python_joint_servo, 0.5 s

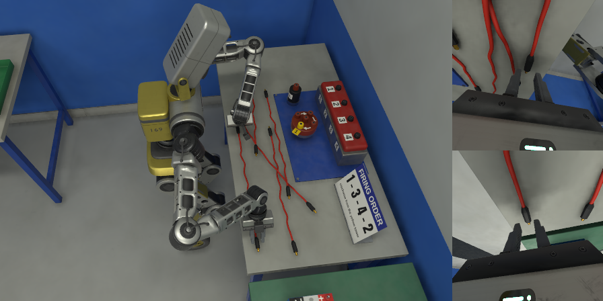R joints 107 100 -126 130 -126 91 -56, 266 -474 866, 0 -42 -91, 100 0 0, 27. L joints 93 7 -110 118 -89 94 20, 265 69 866, 0 42 -91, -100 1 0, 27. Torso joints 392. Base. Camera 106 -910 2168, 6 54 -84, 99 -12 -1
right.servo_j([1.870, 1.750, -2.202, 2.264, -2.199, 1.588, -0.977])
right.gripper.move(0.027)
left.servo_j([1.615, 0.124, -1.929, 2.062, -1.546, 1.646, 0.354])
left.gripper.move(0.027)
torso.move(0.392)
base.move(0.000, 0.000, 0.000)

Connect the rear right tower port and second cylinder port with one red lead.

right.servo_j([1.663, 1.673, -2.139, 2.210, -2.233, 1.467, -0.894])
left.servo_j([1.550, 0.105, -1.992, 2.010, -1.614, 1.602, 0.349])
